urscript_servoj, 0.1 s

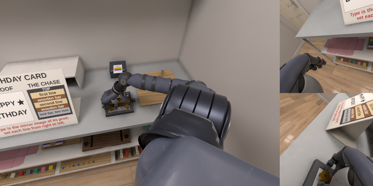R joints -5 56 -6 102 72 -55 -31, 447 -366 34, -1 -1 -100, 78 63 -1, 16, tips 15 26 124, 15 69 125, 7 44 72, -10 42 64, -21 40 58. L joints 57 46 -70 95 38 -62 54, 610 227 99, 0 0 -100, -100 0 0, 96, tips 15 12 123, 21 -106 124, 4 -106 125, -13 -107 122, -28 -104 102. Torso joints 795. Base. Head -60 48. Camera 89 -69 655, 33 -58 -75, -87 -50 0
servoj([-0.0905, 0.9712, -0.0974, 1.7864, 1.2600, -0.9636, -0.5489]) # right
rq_move(213) # right
set_thumb([0.015, 0.026, 0.124]) # right
set_index([0.015, 0.069, 0.125]) # right
set_middle([0.007, 0.044, 0.072]) # right
set_ring([-0.010, 0.042, 0.064]) # right
set_little([-0.021, 0.040, 0.058]) # right
servoj([0.9949, 0.8062, -1.2300, 1.6584, 0.6694, -1.0870, 0.9374]) # left
rq_move(0) # left
set_thumb([0.015, 0.012, 0.123]) # left
set_index([0.021, -0.106, 0.124]) # left
set_middle([0.004, -0.106, 0.125]) # left
set_ring([-0.013, -0.107, 0.122]) # left
set_little([-0.028, -0.104, 0.102]) # left
set_torso([0.795])
set_base([0.000, 0.000, 0.0000])
set_head([-1.0527, 0.8422])

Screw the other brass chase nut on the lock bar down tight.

servoj([0.0974, 0.9648, -0.2018, 1.6013, 1.5345, -1.1861, -1.0983]) # right
rq_move(212) # right
set_thumb([0.015, 0.025, 0.124]) # right
set_index([0.015, 0.068, 0.125]) # right
set_middle([0.007, 0.044, 0.073]) # right
set_ring([-0.010, 0.041, 0.064]) # right
set_little([-0.021, 0.040, 0.060]) # right
servoj([0.9949, 0.8056, -1.2302, 1.6571, 0.6693, -1.0865, 0.9371]) # left
set_base([0.000, 0.000, -0.0003])
set_head([-1.0515, 0.8423])
